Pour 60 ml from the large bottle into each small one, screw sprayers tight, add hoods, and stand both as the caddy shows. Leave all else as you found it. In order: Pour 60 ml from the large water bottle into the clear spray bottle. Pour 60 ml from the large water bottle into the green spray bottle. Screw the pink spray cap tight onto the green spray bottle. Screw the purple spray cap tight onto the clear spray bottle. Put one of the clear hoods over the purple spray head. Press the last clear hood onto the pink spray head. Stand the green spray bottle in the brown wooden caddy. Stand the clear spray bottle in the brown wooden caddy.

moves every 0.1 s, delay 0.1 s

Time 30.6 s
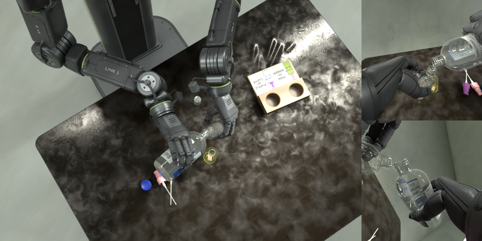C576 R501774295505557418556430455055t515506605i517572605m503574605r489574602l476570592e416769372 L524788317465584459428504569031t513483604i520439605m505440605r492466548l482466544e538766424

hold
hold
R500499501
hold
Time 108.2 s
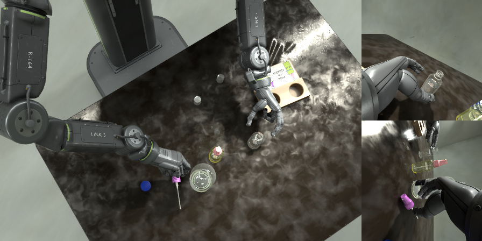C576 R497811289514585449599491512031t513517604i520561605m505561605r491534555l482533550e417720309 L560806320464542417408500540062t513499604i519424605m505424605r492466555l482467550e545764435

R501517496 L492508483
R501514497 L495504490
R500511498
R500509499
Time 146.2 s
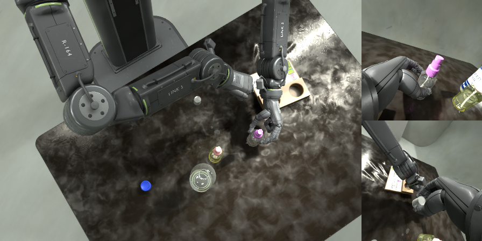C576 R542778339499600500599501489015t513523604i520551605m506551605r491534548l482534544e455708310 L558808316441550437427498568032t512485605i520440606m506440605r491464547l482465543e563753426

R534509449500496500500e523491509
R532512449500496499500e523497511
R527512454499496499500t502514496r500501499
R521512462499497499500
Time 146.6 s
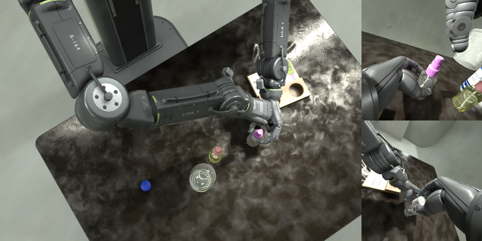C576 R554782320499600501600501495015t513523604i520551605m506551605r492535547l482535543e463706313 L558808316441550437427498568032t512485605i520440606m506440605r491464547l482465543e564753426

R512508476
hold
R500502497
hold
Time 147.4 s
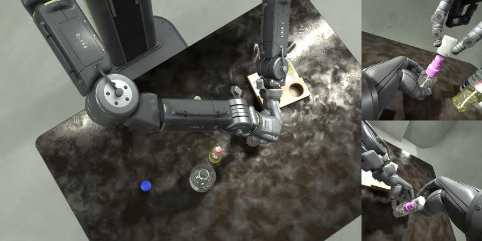C576 R557784316500600500600500496015t513523604i520551605m506551605r492535547l482535543e466709315 L558808316441550437427498568032t512485605i520440606m506440605r491464547l482465543e564753426

hold
hold
R499501500501500499500
R499503499502500498500
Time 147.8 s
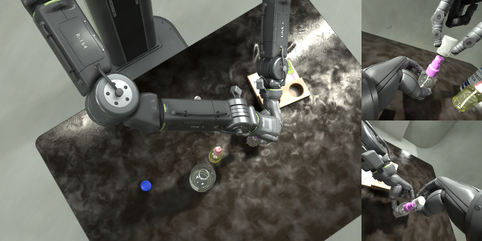C576 R557784316500600501600500496015t513523604i520551605m506551605r492535547l482535543e466709315 L558808316441550437427498568032t512485605i520440606m506440605r491464547l482465543e564753426

R499504499
R498503500
R498503501501500500500
R498503501
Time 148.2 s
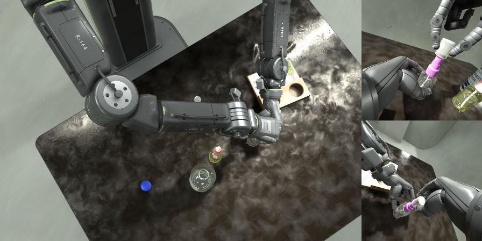C576 R557785315501600502600499496015t513523604i520551605m506551605r492535547l482535543e465710315 L558808316441550437427498568032t512485605i520440606m506440605r491464547l482465543e564753426

R499504501
R499505500
R499506501
R498506501
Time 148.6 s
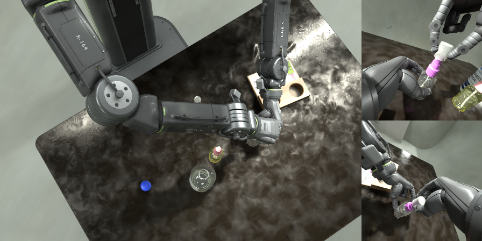C576 R557787315501600503600499496015t513524604i520551605m506551605r492535547l482535543e465712316 L558808316441550437427498568032t512485605i520440606m506440605r491464547l482465543e564753426

hold
hold
hold
R499502501t502516495i498492497m499492496r500501500 Lt501481496i498510498m499509498
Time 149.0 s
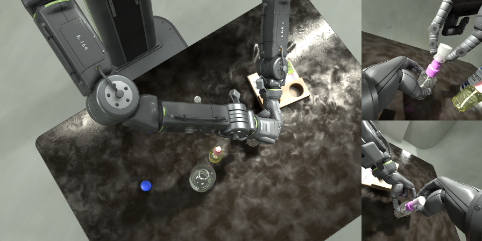C576 R557787315501600503600499496015t513524604i520551605m506551605r492535547l482535543e465712316 L558808316441550437427498568032t512484604i520440606m506440605r491464547l482465543e564753426

R499503501t503523491i498488495m499489494 Lt502473492i498514496m499513495
R499505501t503524490m499488494 Lt502472491
R498508501500501500500t503525490i498488495m500488495 L499500500500499500500
R498510501500503500500
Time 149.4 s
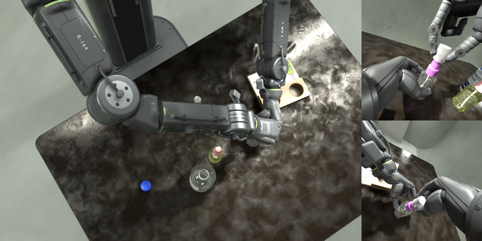C576 R557788315501600503600499496014t513524604i521551605m505551605r492536547l482535543e466713316 L558808316441550437427498568031t512484604i520440606m506440605r491464547l482465543e564753426

R498512501500504500500 L499500500500498500500
R499513501500506500500 L499500500500497500500
R499513501500508500500e507502505 L499500501500496500500
R499513502499510500500e506502505 L499500501500496500500
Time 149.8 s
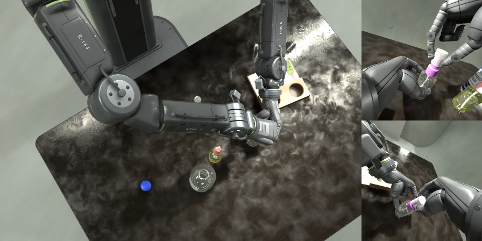C576 R557791315501600503599499489014t513524604i521551605m506551605r492536547l482535543e467714317 L558808316443550435425498566031t512484604i520440606m506440605r491464547l482465543e562754427

R498513502499512500500e505503504 L499500501500495500500
R498511502500515501500 L498500500500493500500
R498508501500519501500 L498500501500491500500
R498507501500522501500 L498500501500490500500
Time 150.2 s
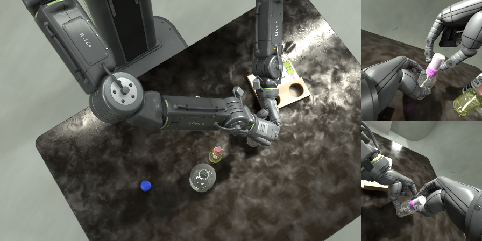C576 R557793315501600502596499474014t511524604i521550604m506552605r492536547l482535543e468714318 L558808317447550432420498560031t511483604i520439606m506439605r491464547l482465543e559757429

R498507501500524500500 L498500501500490500500
R498506500500524500500t508525491i497489497m498486494 L498500501500489500500
R499506500499524500500 L499500501500489499500
R499506500499524500500 L499500500500489499500
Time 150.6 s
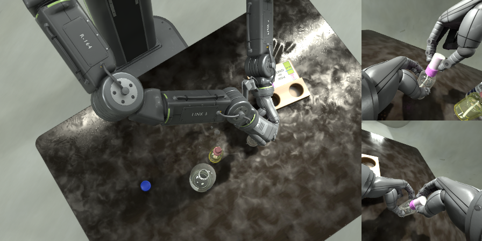C576 R557793316502600501585499447014t509524604i520549605m505551605r492536547l482535543e468717319 L557808317456550426413498550031t511482604i520439606m506439605r491464547l482465543e552761431

R499506500499525501500t511525491e510509512 L499500501500489499500t504475493i498516496m499515495
R498506500500525501500e511507512 L499500501500489500500
R498506500500525501500 L499500501500489500500
R498506500500524500500 L499500500500489500500
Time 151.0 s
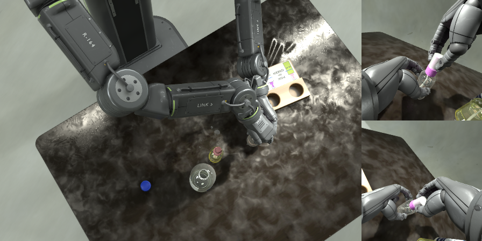C576 R557793315502600501567499426014t510524604i520550605m504551605r492536547l482535543e471719322 L557808317465551421408498539031t511483604i520439606m506439606r491464547l482465543e543765432

R498506500499524500500e510518516 L498500501500488499500
R498506500499524500500e509521518 L498500500500488499500
R498506500500523501500e509522520 L498500501500489499500t505473492
R498506500500517501500e507516516 L499500500500492500500
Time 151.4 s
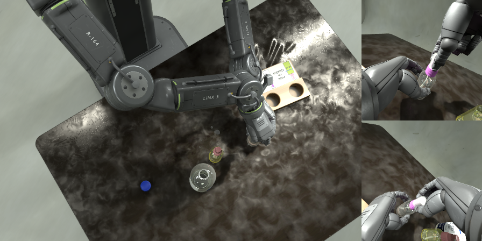C576 R557793315502600500546499411014t511524604i520550605m504551605r492536547l482535543e474724327 L557808317475551418404499528031t511483604i520439606m506439606r491464547l482465543e534768431

hold
L500500500
Rt510526490i498489495m500488494
hold
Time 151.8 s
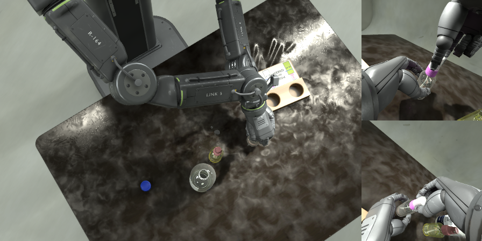C576 R557793315501600499541499409014t512524604i520550605m504551605r492536547l482535543e475725329 L557808317477551417403498526031t511483604i520440606m506439606r491464547l482465543e531768431

hold
Rt505514496i499494498m500494498
Rt499500500i500500501m500500501
Rt499499500i500501501m500501501
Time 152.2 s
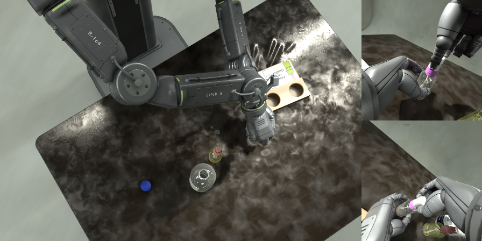C576 R557793315501600500541499409016t511523604i520551605m504552605r492536547l482535543e475725329 L557808317477551417403498526031t511483604i520440606m505440606r491464547l482465543e531768431

Rt499498500i500501500m500502500
R499503501i499501499m500502499
Rt500498500i499502500m500503500 L499500500
Rt501493500i500511500m500510500r500500501l500500501
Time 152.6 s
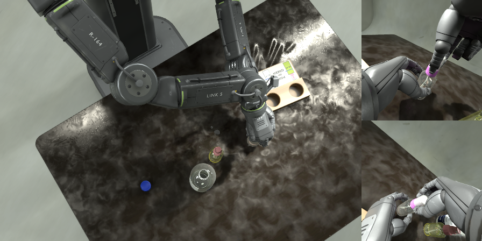C576 R557794315501600500541499409021t511521604i519554605m504554605r492536547l482535543e475726329 L557808317477551417403498526031t512484604i520440606m505440605r491464547l482465543e530769431

Rt501488500i500518499m500514500r500498505l500498505
Rt501485500i500521499m501517500r500499504l500499504
Rt501490500i500512500l500499502
Ri500504500r500498503l501499502
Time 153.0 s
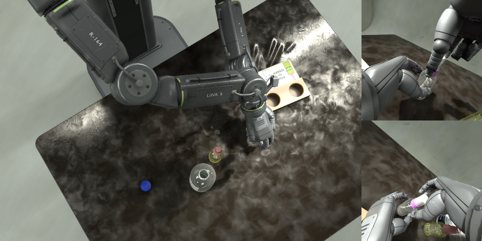C576 R557795315501600500541499409052t512507604i520574605m505571605r492535551l482533547e475726329 L557808317477551417403498525031t512484604i520440606m505440605r491464547l482465543e530769431

Rr500498503l501499502
Ri500499500
Rl500500501
Rr500501501l500500501
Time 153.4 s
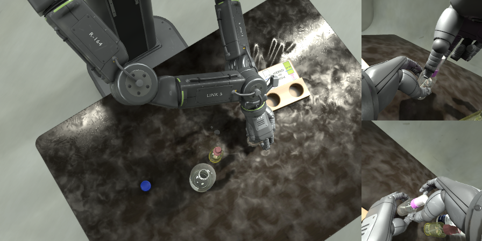C576 R557795315501600500541499409055t513506604i520573605m505573605r492533554l482532549e475726329 L557808317477551417403498525031t512484604i520440606m505440605r491464547l482465543e530769431

hold
R499497500
R499492500r500500501
R498485500
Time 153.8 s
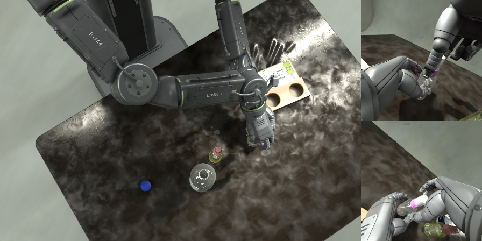C576 R557794315501600500541499409055t513506604i520573605m505573605r492534555l482532550e475726329 L557808317477551417403498525031t512484604i520440606m505440605r491464547l482465543e530769431

R497479500
R491476501500497500500
R481477503500493500500
R467483506500488500500
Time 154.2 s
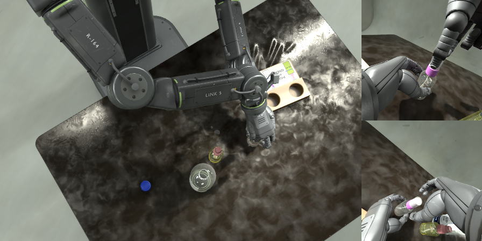C576 R555787316501600499543499410055t513506604i520573605m505573605r492533556l482532550e471723324 L557808317477551417403498525031t513484604i520440606m505440605r491464547l482465543e530769431

R454489508500483500500
R446495511500479500500
R444501516501477501500
R448508523501476501500
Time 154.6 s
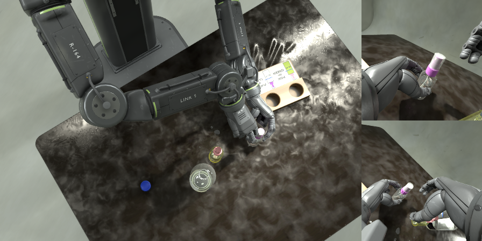C576 R539784319502600499561498421055t513506604i520573605m505573605r492533556l482532550e454721314 L557808317477551417403499525031t513484604i520440606m505440605r491464547l482465543e530769431

R453516530501476501500
R460523537501475501500
R465528543501475501500
R468530546501475501500
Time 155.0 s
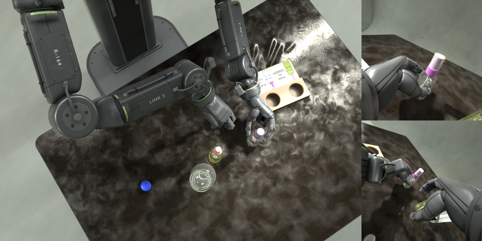C576 R524792332501600500583499444055t513506604i520573605m505573605r492533556l482532550e441724311 L557808317477551417403499525031t513484604i520440606m505440605r491464547l482465543e530769431

R470531548500476501500
R473534543500478501500
R479537534500483500500
R486533522501489500500
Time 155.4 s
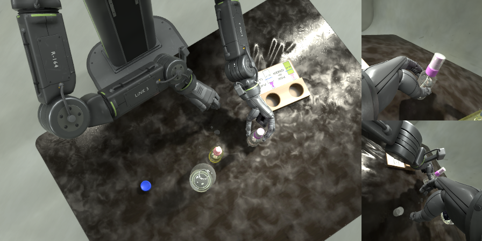C576 R516802344500600499593500464055t513506604i520573605m505573605r492533556l482532550e436730313 L557808317477551417403499525031t512484604i520440606m505440605r491464547l482465543e530769431

R492521512501494500500
Lt502473492
hold
hold
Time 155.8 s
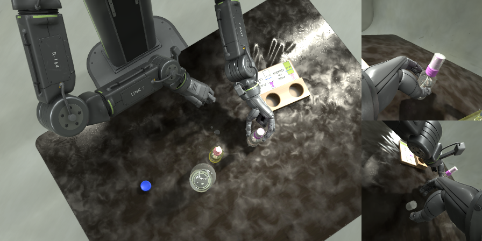C576 R514807347500600500595500469055t513506604i520573605m505573605r492533556l482532550e435733315 L557808317477551417403499525031t512484604i520440606m505440605r491464547l482465543e530769431

hold
hold
hold
R501500500
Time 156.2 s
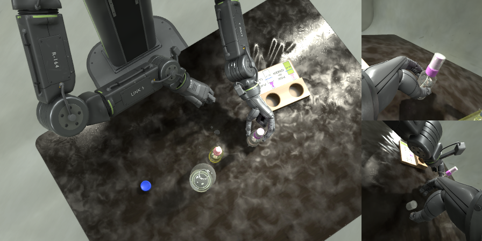C576 R514807347500600500595500469055t513506604i520573605m505573605r492533556l482532550e434733315 L557808317477551417403498525031t512484604i520440606m505440605r491464547l482465543e530769431

hold
hold
hold
hold
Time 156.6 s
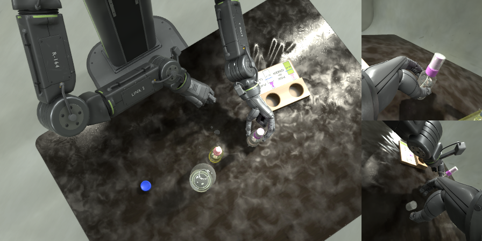C576 R515807347500600500595500469055t513506604i520573605m505573605r492533556l482532550e435733315 L557808317477551417403498525031t512484604i520440606m505440605r491464547l482465543e530769431

R500505500t500506500i500494500m500495500 Lt501486497i499508498m500507497
R500511499e503503502 Lt501500500i500501500m500501500
R500516499m500495500e503506504 Lt500501500i500499500m500499500
R500518500t500505500i500495500m500495500e503507505 Lt500501500i500498500m500498500
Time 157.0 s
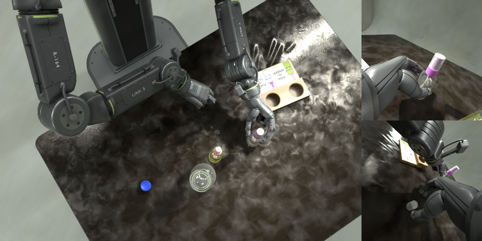C576 R515810346500600500595500469045t513511604i520567605m505568605r492533556l482532550e435734315 L557808317477551417403498525034t513486604i520439606m506439606r491464547l482465543e530769431

R500517500t500504500i500495500m500495500e502508506 Lt500501500i500498500m500498500
R499516500t500504500m500495500e502507505 Lt500502500i500497500m500497500
R499513501t500504500i500496500m500495500 Lt500507500i500492500m500492500r500502502l500501503
R499510501t500504500i500496500m500495500 Lt500511500i500488500m500488500r500501503
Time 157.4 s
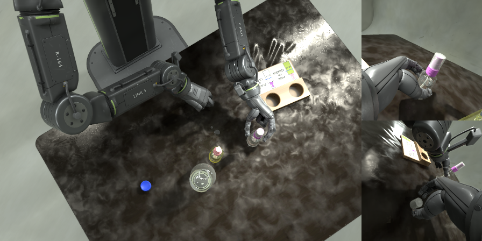C576 R515816346500600500595500469035t513515604i520562605m505562605r492533556l482532550e436737317 L557808317477551417403498525041t513488604i520435606m506435606r491464548l482465543e530769431

Rt500504500i500496500m500495500 Lt500510500i500488500m500488500r500502506l500502505
Rt500504500i500496500m500495500
Rt500504500i500496500m500495500 Lr500500503l500500502
Rt500504500i500496500m500495500 Lr500500502l501500501
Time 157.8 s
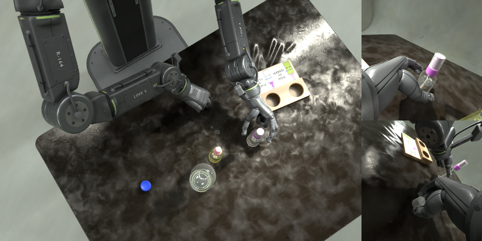C576 R515817346500600500595500469025t513520604i520557605m505556605r492533556l482532550e436738318 L557808317477551417403498525062t513498604i520423606m506424606r491466553l481467548e530769431

Rt500504500i500496500m500495500 Lr500500502l501500501
Rt500504500i500496500m500495500
Rt500504500i500496500m500495500 Ll500500501
Rt500499500i500495500m500500499 Ll500500501
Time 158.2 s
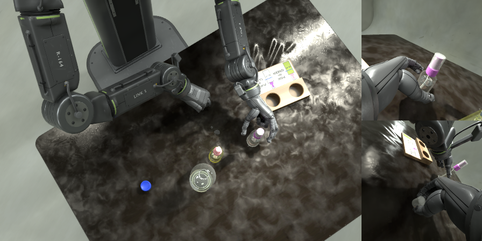C576 R515817346500600500595500469018t513522605i520553605m505552606r492533556l482532550e436738318 L557808317477551417403498525063t512499604i520423606m506423606r491466555l482467549e530769431

R500495501t500503499i500499500m500498499
R499490500t500509498i500498499m500496498r500500499
R500481499t501514496i499497498m500494498r500500497l500500498
R499473497500499500500t501511497l501500498
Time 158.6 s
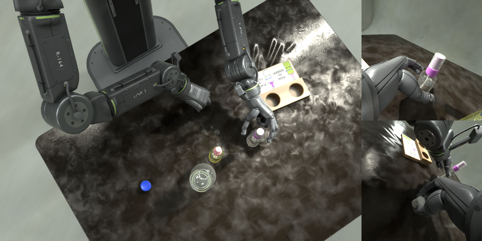C576 R515815346500600500595500469016t513523604i520553605m505552605r492533555l482532549e436736317 L557808317477551417403498525063t512499604i520423606m506423606r491466555l482467550e530769431

R499463493500498500500
R499455489500496500500t500509498r500500498l501501498e495467481
R498448483500495500500i500495499m499494498r500500498e493458478
R498443480500493500500t500511497m499493497r500500498l500500498e492451477 L500499502
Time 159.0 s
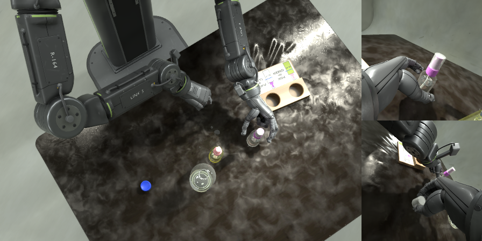C576 R515801343500600500596500472016t513523604i520553605m505551605r492533552l483533547e434727311 L557808317477551417403498525063t512499604i520423606m506423606r491466555l482467550e530768431

R498441477500493500500t501513497i499494499r500500498l500500498 L501497506
R500443475500492500500t501514496i499494498m500493497r500500498 L503494513
R505452471500492500500r500500498l500500498 L506489524
R510464466500492500500t501513496l500501499 L506484533499501500500
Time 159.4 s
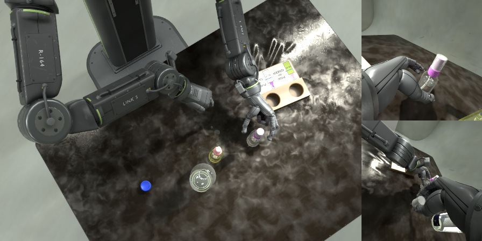C576 R514782334500600500598500481015t513524604i520552605m505551605r492533549l482533545e430711305 L558807320477551417403498525063t512499604i520423606m506423606r491466555l482467550e532769435

R517480459500493500500r499501498l500501499 L496482539498503500500
R523494453500493501500e517470497 L482482539497506500500
R526505448500493501500e528476500 L466488530497509501500
R526511446500493500500e534477502 L457494515496510501500e492498522
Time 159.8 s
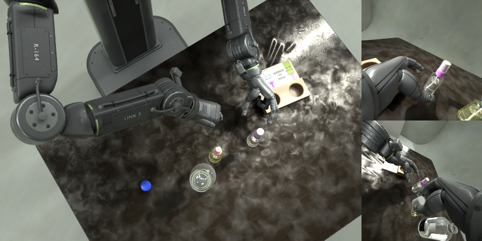C576 R522779317499600501600501490015t513524604i520552605m505551605r491534548l482534544e434700304 L552801333472549418405499532063t513499604i520423606m506423606r491466555l482467550e534767449

R522513449500494499500e532485504 L456500492496511501500
R517513456499495499500r500501499l500501499e524498504 L461504471496511501500e493507476
R510509471499497499500 L466505457496510501500e496507461
R504506486 L471505453496510501500
